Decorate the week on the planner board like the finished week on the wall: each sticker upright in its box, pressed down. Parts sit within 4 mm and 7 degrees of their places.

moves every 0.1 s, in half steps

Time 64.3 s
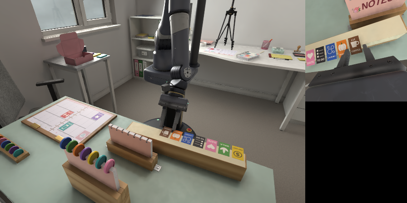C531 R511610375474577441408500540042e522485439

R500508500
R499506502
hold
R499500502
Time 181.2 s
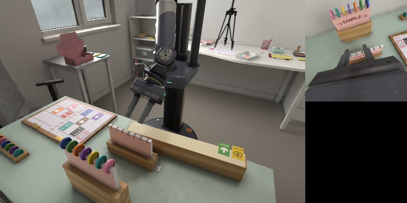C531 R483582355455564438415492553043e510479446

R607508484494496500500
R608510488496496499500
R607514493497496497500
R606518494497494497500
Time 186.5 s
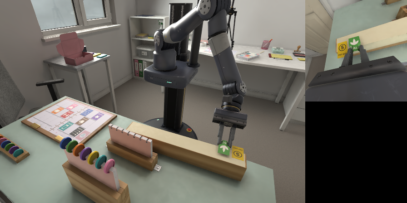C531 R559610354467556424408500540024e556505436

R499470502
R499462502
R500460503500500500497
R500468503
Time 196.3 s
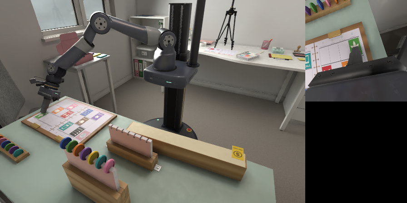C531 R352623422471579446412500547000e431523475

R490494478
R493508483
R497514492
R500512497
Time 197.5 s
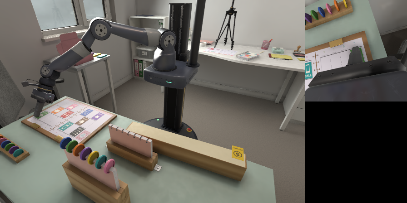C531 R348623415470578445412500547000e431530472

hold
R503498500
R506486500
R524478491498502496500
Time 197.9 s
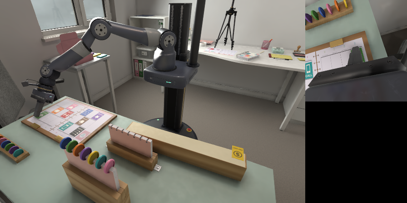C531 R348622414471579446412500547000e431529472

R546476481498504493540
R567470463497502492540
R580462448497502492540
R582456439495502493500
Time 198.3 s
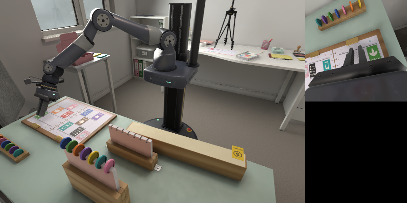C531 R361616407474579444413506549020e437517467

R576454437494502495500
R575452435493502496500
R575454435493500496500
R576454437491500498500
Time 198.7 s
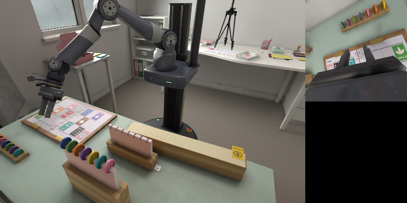C531 R378606392476577441414511550042e446506461

R575454438493502499500
R578454438493502499500
R579458439492500501500
R581460443492500501500
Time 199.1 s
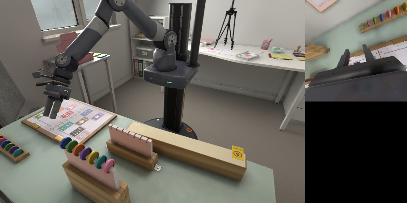C531 R394597378475573437415514550042e457497456

R586460445493500499500
R586460450493502499500
R589462450492502501500
R590466454493502502500
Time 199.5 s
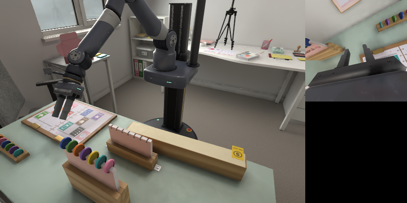C531 R414588366474569433415517550042e469489452

R593468457494502500500
R595470461494502500500
R597474465495502503500
R600478468495502503500
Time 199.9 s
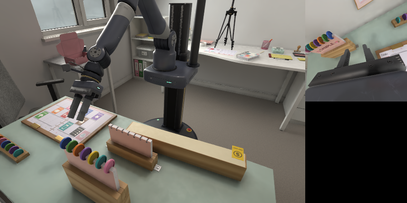C531 R434582357472566430416518551042e482484449

R600482473497502503500
R602486477497502503500
R604490482497504503500
R604494484499504504500
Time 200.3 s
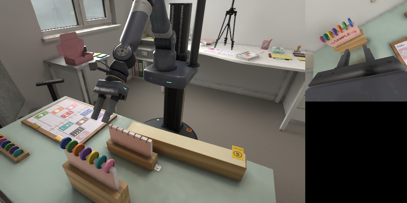C531 R457579351469564430417517553042e495480447

R603500489500502506500
R603504494500502506500
R603506497502502507500
R605510499503500508500
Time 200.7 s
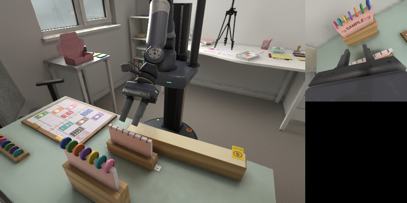C531 R480580349464563431417513555042e508480445

R602516499503500508500
R603518500502498507500
R602520502502498507500
R599522502502498507500
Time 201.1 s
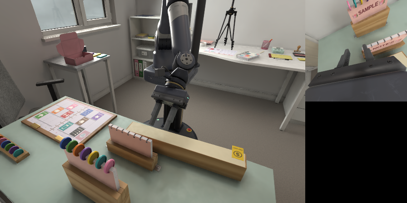C531 R503584348461563433416506555042e521483442

R601524500502496507500
R601524500502494507500
R599526502500494506500
R601530503499494507500
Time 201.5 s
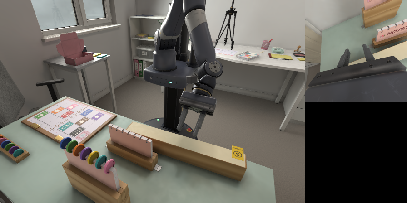C531 R526590348460561432414501552042e534488439

R602528502498492506500
R602528502497492503500
R600530505499492502500
R602532504497490500500
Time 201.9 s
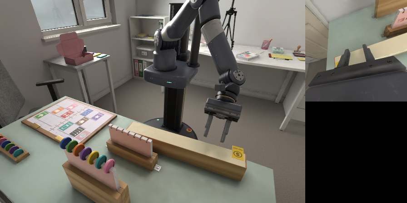C531 R549597348461559429412499547042e548497438

R597530505494488500500
R577524506497490500500
R557518505498494499500
R534510503498496499500
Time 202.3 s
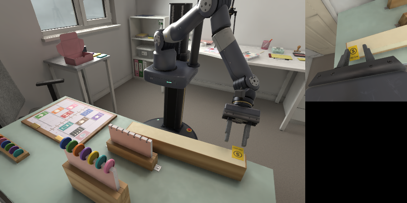C531 R566603349466557425409499541042e557504438

R521506503
R509502502
hold
hold
R499498502
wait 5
R497500503
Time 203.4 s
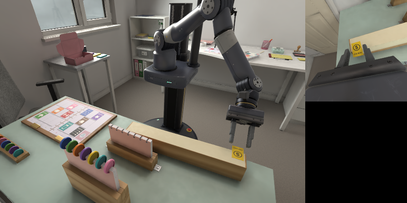C531 R570604349467557425408500540042e559505438

hold
hold
R497498503
hold
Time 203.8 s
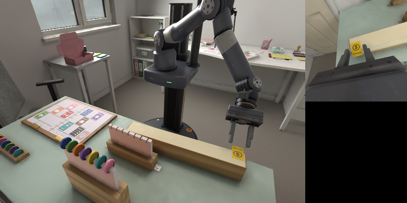C531 R569604350467557425408500540042e559505438

R499500502
R498508499
R500516497
R500520497
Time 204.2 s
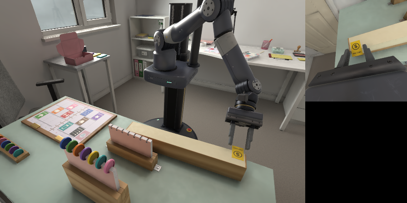C531 R569607349467557425408500540042e559507437

R500520497
R498514499
hold
hold
R499504504
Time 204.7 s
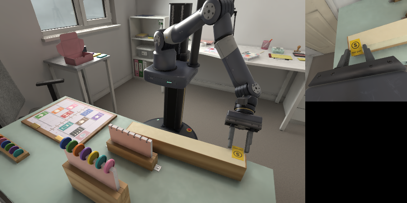C531 R569609348467557425408500540042e560509436

R499508504
R500510503
R500506503
hold
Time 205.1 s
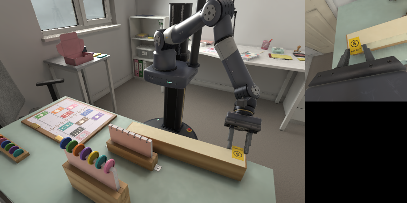C531 R570612349467557425408500540042e560511436

R499498502
R499498502498500499484
hold
hold
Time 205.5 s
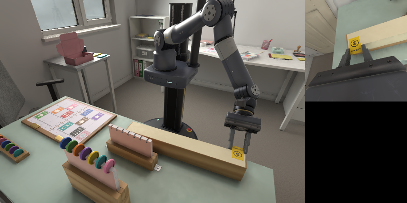C531 R570612349467557425408500540036e560511436

hold
hold
hold
hold
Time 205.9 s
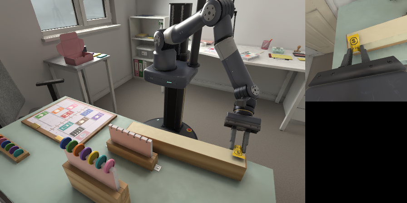C531 R570612349467557425408500540026e560511436

hold
R499498502499500502500
hold
R499496502
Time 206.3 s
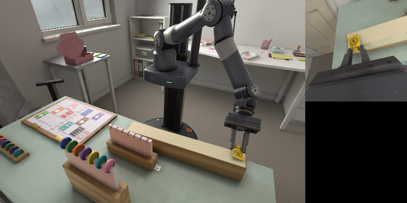C531 R570612349467556424408500540026e561511436

R499492502
R499488502
R499480502501500498500
R499470502
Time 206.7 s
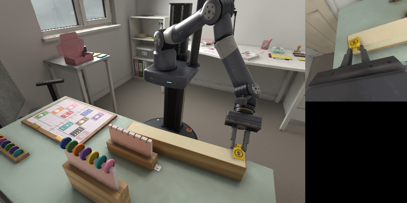C531 R570609349467557425408500540026e560509436

R499462502500500500500
R499460502
R499468502
R499480502
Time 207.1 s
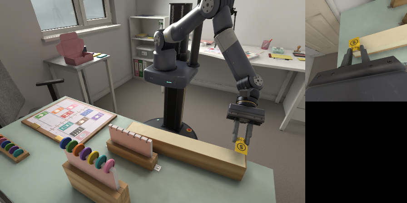C531 R570602349467557425408500540026e558504439

R499488502
hold
hold
hold
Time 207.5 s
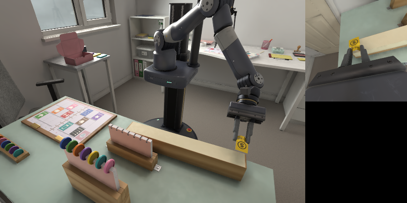C531 R570600349467557425408500540026e558503439

R499508502
R499516502
R497524503
R497528503
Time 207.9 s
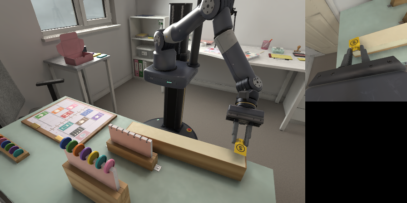C531 R569605349467557425408500540026e559505438

R499530502
R499528502
R499524502
R499516502
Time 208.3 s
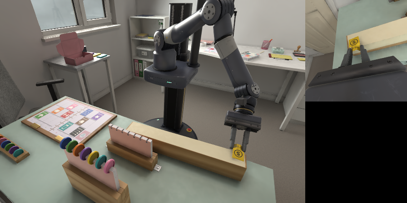C531 R569611349467557425408500540026e560510436

R499508502
R499504502500500500516
R499500502
hold
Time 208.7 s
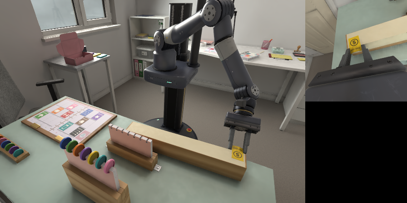C531 R569612349467557425408500540040e560511436

hold
hold
R499492502
R499484502
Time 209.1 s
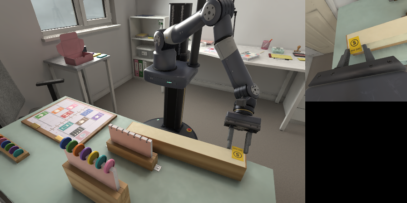C531 R569611349467557425408500540042e560510436

R499478504
R499474504
R500474503
R499480502
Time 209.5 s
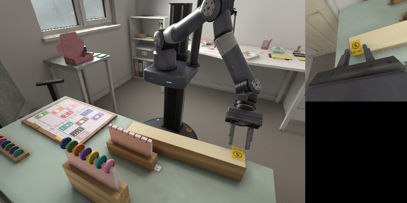C531 R569606349467557425408500540042e559507437

R499488502
R499492502
hold
hold
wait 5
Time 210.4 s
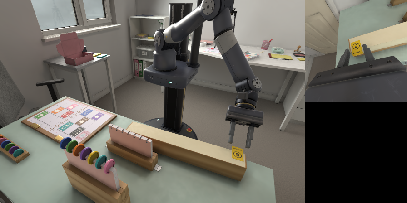C531 R569605349467557425408500540042e559506438

R498506499
R498514499
R498516499500498500500
R498514499
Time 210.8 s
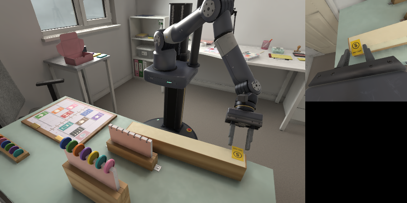C531 R569607349467557425408500539042e559507437

R498510499
hold
hold
hold
R497504500
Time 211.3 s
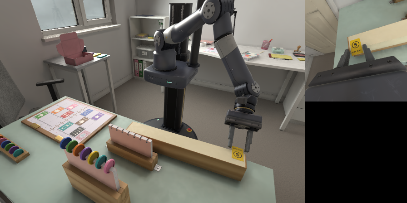C531 R569609348468557424408500539042e560509436

R497508500
R497508500
R499506502
hold
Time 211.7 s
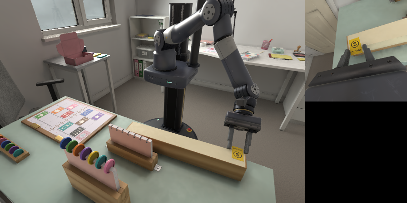C531 R569611348468557424408500539042e560510436

hold
R499498502500500500484
hold
hold
